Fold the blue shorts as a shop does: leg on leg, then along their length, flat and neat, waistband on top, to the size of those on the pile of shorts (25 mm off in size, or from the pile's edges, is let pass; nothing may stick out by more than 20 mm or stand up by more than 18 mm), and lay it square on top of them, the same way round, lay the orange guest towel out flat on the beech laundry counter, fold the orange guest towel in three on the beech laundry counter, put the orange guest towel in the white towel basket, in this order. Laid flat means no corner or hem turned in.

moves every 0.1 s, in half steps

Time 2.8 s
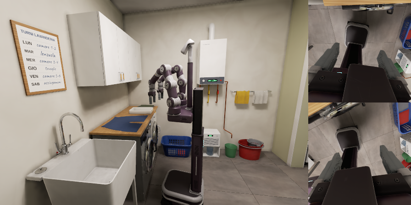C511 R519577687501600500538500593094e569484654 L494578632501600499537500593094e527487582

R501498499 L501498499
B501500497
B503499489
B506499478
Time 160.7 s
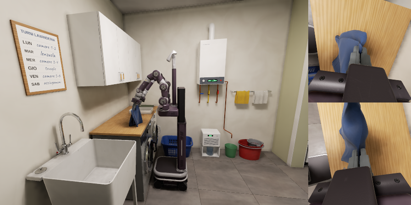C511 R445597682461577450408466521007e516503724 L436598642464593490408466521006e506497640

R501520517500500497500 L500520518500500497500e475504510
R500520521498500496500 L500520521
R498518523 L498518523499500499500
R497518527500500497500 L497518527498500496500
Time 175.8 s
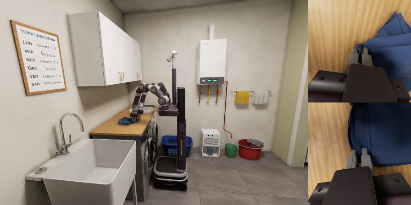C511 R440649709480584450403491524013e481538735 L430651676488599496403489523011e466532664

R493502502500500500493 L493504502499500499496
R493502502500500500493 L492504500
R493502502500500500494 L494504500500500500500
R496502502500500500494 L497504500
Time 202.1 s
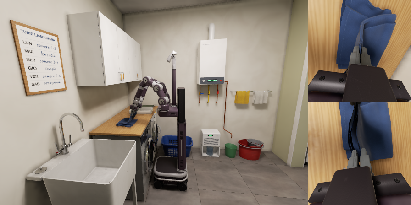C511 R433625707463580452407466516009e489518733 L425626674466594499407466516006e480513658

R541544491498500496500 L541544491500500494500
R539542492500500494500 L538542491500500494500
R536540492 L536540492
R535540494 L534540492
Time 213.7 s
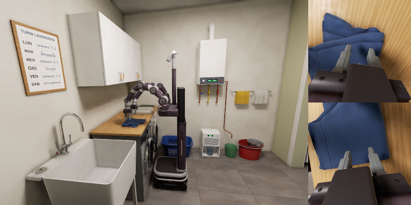C511 R422631708492584446402502518041e479536735 L414633657499599484401502514041e462527654

R440504513496498499500 L445502486496496502500
R445504513497500500506 L450502487496496502505
R459502509497500500500 L460500491496498502500
R468498506496500502500 L473500492496498502500
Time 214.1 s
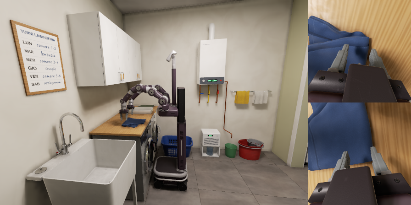C511 R411632710494583444401504516052e471544737 L403634655500598481401502511052e457535653

R479500505 L481500494496498502500
L491500498
hold
hold
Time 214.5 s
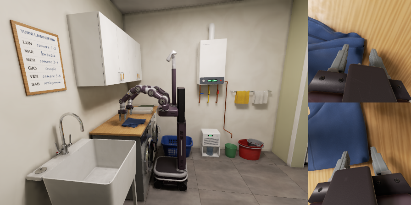C511 R408632711493582443401503516052e468544738 L400634654500598479401502510052e455537653

R501498499500500500500
R501498499
hold
hold
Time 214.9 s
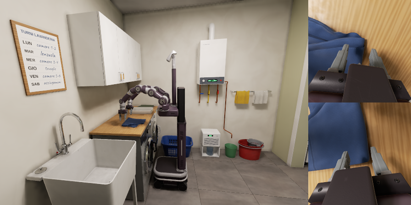C511 R408632711494582443401504516052e467543738 L400634654500598479401502510052e455537653

R496504499500500503497 L494506500501498501497
R487512499500500506496 L486514504500498503496
R480520498502500507500 L481522507500498503500
R477522498502500507500 L478524507502498504500
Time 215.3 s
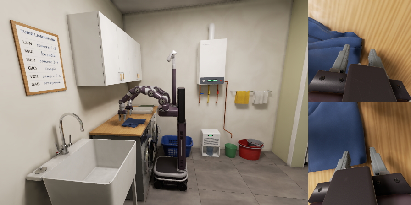C511 R405634711491582443401501516048e466546738 L397637655499598479400501509048e453541654

R480522498502500507500 L482524505502498504500
R486522498502500507497 L489522503500498503497
R494520497 L496522502
R498518496499502501500 L500520500
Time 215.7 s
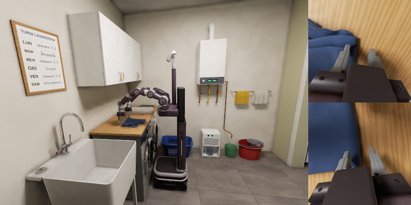C511 R401639710488582444401497516045e465551737 L394642656498598479400499507045e451546654

R500518497499502499500 L504518498500500500500
R501518499500500497500 L504514498501500499500
R503514500500500497500 L506512500500500497500
R507514498500500494500 L508512500500500494500
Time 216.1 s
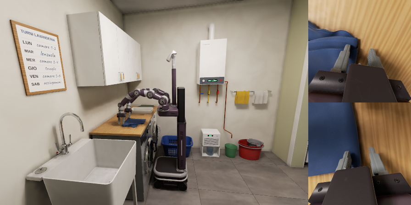C511 R401644710490582444401499516045e463555737 L394646656499598479400501507045e450549654

R510512498498500493500 L511510499500500494500
R513512498498500493500 L514508499500500494500
R514508499498500493500 L515508498500500494500
R514508499498500493500 L515506498500500494500
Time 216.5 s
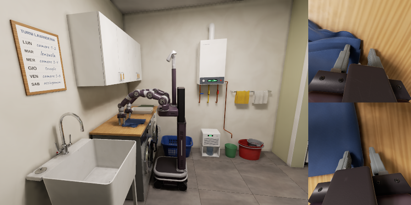C511 R403646710494582443401504516045e463557737 L397648656503598479400505507045e450551654

R513506498 L514506499500500494500
R508502500500500497500 L511504499500500494500
hold
L504498498
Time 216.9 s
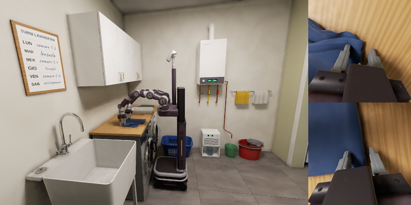C511 R404647710496582443402507516045e462557737 L398649656507598479401509507045e449552654

Re494494500
hold
R503496500 L503496500
R503482500500500506500 L503482500500500506500
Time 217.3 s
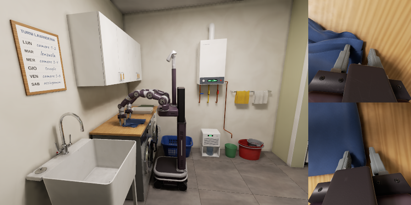C511 R404647710496582443402506516045e462557737 L399649655507598479401508507045e449552654

R501468501500500508500 L501468499501500511500
R503458500502500510500 L503460500501500511500
R506460500502500510493 L506460500501500511493
R515466498502500507500 L516464503502502507500
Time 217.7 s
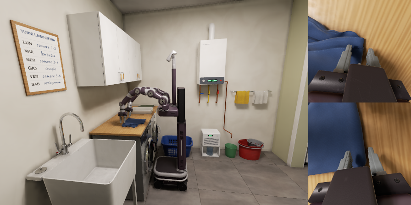C511 R405639710490582443401499517038e464549737 L399641655498598480400500507038e453543654

R528474498503500503492 L530472508504502501494
R548478494 L553476515506502500500
R567482491503498500494 L575478521504502498494
R582482490 L589480526504504498500
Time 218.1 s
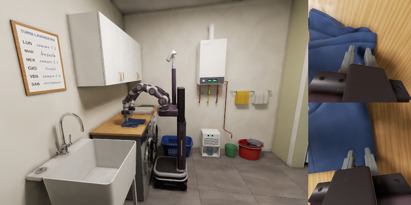C511 R415635708489583445401498516026e469538736 L411637659498598483400499509026e459533655

R590484489501500499494 L596482527504502498494
R589490491503500497500 L595488529506502500500
R583494491503498497495 L589494526507502498495
R579500490503498497500 L585500522505502497500
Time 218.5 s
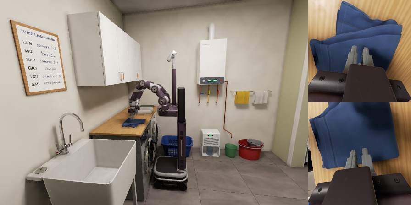C511 R433633707489584446401498516015e477528735 L430635664497599487401499511015e469522657

R579506490503498497495e519474493 L581506521505500497495e520488505
R580512491 L583512521505500497500
R580516491503500497497 L583518521507500498500
R577522491 L579522520507500498500
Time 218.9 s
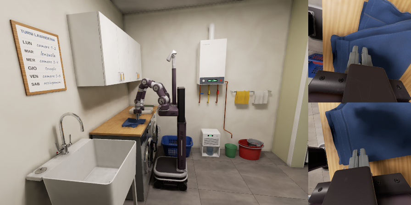C511 R449636705490585448401499516005e482523734 L446638669498600490401499511010e475519660

R569524492503500497495 L570524517507500498490
R551524494 L554524511507500498500
R537524495 L537524506507500498500
R520524496501500499500 L520524505
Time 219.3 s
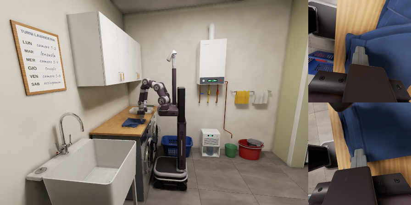C511 R459641704491585449401500516000e484525733 L456643671499600495401499511000e478519662

R510524498 L510524501
R504526498 L506524500
R503524497 L504524498
R504522496 L503520500
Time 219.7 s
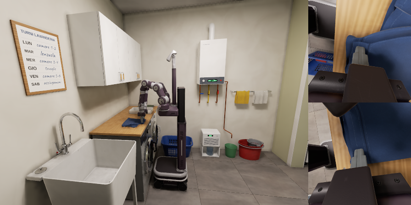C511 R459647703492586449401500516000e482529732 L457648671499600495401500511000e476523664

R503518497 L503516500
Re501512499 L503508500
R501502499
hold
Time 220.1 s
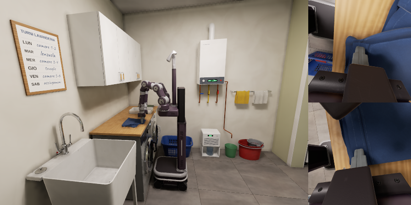C511 R459649703492586449401500516000e481532732 L457650671499600495401500511000e475525664

hold
L501500499
L501500499
L501502499
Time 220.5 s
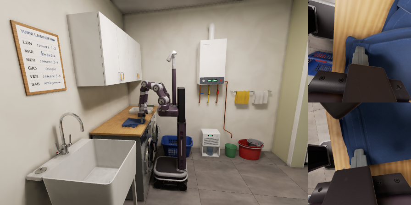C511 R459649703492586449401500516000e481532732 L457650671499600495401500511000e475525664

hold
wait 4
L503500500
R507500498 L507502498
R510500498 L510500498
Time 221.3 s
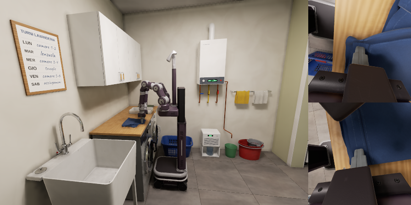C511 R460649703492586449401500516000e482532732 L457650671499600495401500511000e475526664

R515500498 L515500498
R518500498 L518500498
R520500496 L521502497
R521500497 L521500497
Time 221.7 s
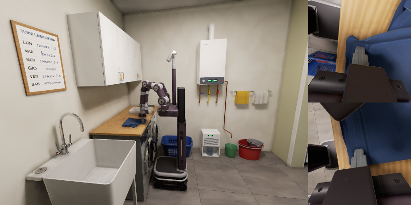C511 R462649702492586449401500517000e483532732 L460650670499600495401499511000e477525664

R521500497 L521500497
R520500496 L520502496
R517500496 L517502496
R513500498 L514500496
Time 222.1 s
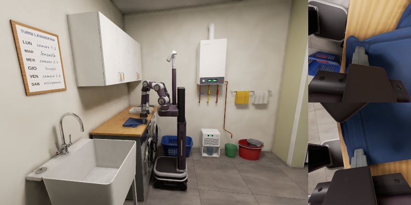C511 R466649702492586449401500517000e485531731 L464650670499600495401499511000e479525664

R508500500 L510500498
hold
hold
hold
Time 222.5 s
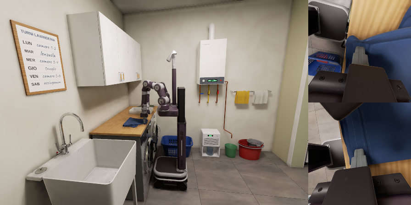C511 R467649702492586449401500516000e485531731 L465650670499600495401500511000e479525664

R501486499 L501488499
R500472500e520480499 L500474500
R499464499e534474498 L499464501
R496462499500498500510e530474500 L496462502499500499510e507482495
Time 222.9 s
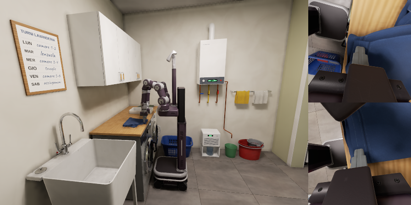C511 R467643702492586449401500517000e489528731 L464645670499600495401500511001e480521663

R482462502500498500508e514484502 L481464497499500499508e504476490
R466466505499500501509 L463466494496498499500
R442468508497500500500 L438470488494498500507
R425470508497500500511 L418472483493498502513
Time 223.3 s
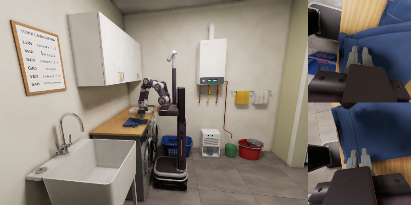C511 R457636703492585448401500516019e490524732 L455638668500600492401500510019e480517660

R410472511497500500500 L403472480493500502500
R406474510497500500506 L397476478493500502506
R410480511 L401480479493498502500
R418486510499500501504 L411486480493498502504
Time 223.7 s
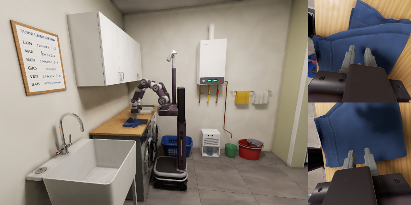C511 R438632706492584447401501516029e483525734 L434634664500599488400501509029e473519657

R428492508497500503500 L421494480493500502500
R434498508497500503504 L428500479493500502504
R435504507497502500500 L429504480
R437506508497502500503 L429508480496498502503
